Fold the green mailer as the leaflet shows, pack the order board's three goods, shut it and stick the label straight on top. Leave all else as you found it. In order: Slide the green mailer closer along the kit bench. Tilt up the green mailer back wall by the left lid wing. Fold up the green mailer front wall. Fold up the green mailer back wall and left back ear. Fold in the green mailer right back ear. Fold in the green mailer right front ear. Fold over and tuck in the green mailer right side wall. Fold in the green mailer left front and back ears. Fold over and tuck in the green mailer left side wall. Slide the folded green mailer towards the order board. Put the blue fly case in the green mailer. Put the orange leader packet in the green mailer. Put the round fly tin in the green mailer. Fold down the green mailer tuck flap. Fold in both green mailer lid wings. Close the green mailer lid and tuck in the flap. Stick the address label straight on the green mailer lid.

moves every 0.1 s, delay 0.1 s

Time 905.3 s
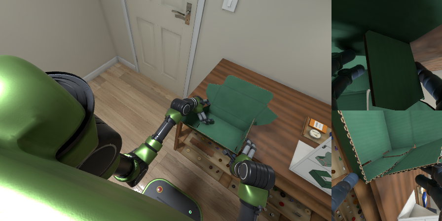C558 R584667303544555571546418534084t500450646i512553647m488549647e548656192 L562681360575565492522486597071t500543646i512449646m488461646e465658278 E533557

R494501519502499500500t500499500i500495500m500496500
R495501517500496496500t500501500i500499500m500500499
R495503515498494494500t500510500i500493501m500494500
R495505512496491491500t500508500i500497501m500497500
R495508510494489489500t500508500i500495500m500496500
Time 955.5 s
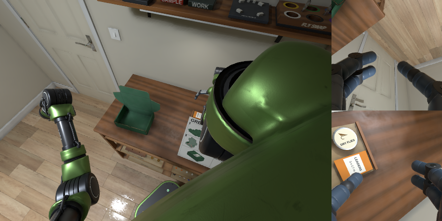C558 R561709397443582498433455559070t500456645i512543647m488543647e551640328 L372662341481591536412500452030t500524645i512477646m488477646e429639253 E459557

R547521487485537489500
R545518486485537487500
R542516485486537486500
R540513484486536485500
R538511484487535484500
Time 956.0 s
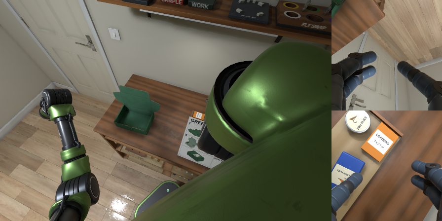C558 R579718393459591506468480593070t500456645i512543647m488543647e560633333 L371662341481591536412500452030t500524645i512477646m488477646e429639253 E459557

R534509484488533484500
R530507485490530485500
R525506486491526486500
R521504488493522487500
R517503490494518489500
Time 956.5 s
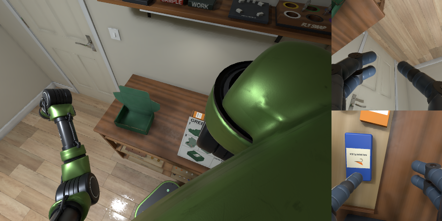C558 R593722388481598505508497600070t500456645i512543647m488543647e566628335 L371662341481591536412500452030t500524645i512477646m488477646e429639253 E459557

R511501492496512493500
hold
hold
hold
hold
